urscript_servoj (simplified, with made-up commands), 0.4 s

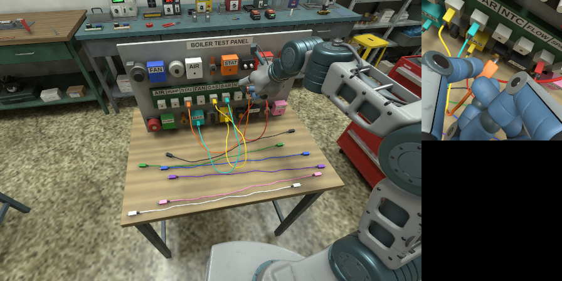R joints 62 -92 12 85 1 45 114, 610 117 291, 55 30 -78, 16 -95 -25, 0, tips 0 -26 158, -23 0 98, 0 -15 134, 0 0 150. Torso joints 588. Base. Head 9 50. Camera 17 175 697, 64 10 -76, 15 -99 0
servoj([1.0820, -1.6012, 0.2027, 1.4760, 0.0218, 0.7837, 1.9885])
rq_move(255)
set_thumb([0.000, -0.026, 0.158])
set_index([-0.023, 0.000, 0.098])
set_middle([0.000, -0.015, 0.134])
set_ring([0.000, 0.000, 0.150])
set_torso([0.588])
set_base([0.000, 0.000, 0.0000])
set_head([0.1550, 0.8642])

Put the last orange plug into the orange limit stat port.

servoj([0.8992, -1.3349, 0.4243, 1.0726, -0.3122, 0.9588, 2.0391])
set_thumb([0.000, 0.005, 0.141])
set_middle([0.000, -0.010, 0.140])
set_ring([0.015, 0.000, 0.137])
set_base([0.000, 0.000, -0.0003])
set_head([0.1540, 0.8638])
